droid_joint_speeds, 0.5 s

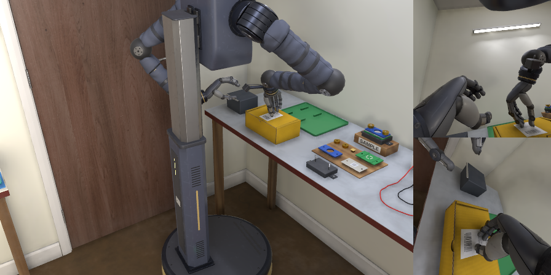R joints 49 21 -108 112 6 -60 50, 314 46 96, 15 -11 -98, 48 88 -2, 15, tips 15 33 124, 20 63 126, 4 61 126, -13 61 122, -27 63 109. L joints -53 25 -22 98 19 69 5, 199 169 179, 86 -42 -30, -41 -21 -89, 40, tips 15 -19 124, 21 -74 125, 4 -75 125, -13 -75 122, -27 -77 110. Torso joints 881. Base. Camera -637 -1385 911, 35 80 -48, 91 -42 -4

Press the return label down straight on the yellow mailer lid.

[-0.05, 0.03, 0.00, 0.18, -0.07, -0.17, 0.02, 0.85, 0.000, 0.000, 0.000, -0.002, -0.008, -0.003, 0.000, 0.000, 0.000, 0.000, 0.000, 0.000, 0.000, 0.000, 0.000, 0.00, 0.00, 0.00, 0.00, 0.00, 0.00, 0.00, 0.58, 0.000, 0.000, 0.000, 0.000, 0.000, 0.000, 0.000, 0.000, 0.000, 0.000, 0.000, 0.000, 0.000, 0.000, 0.000, 0.001, 0.000, 0.000, 0.000]
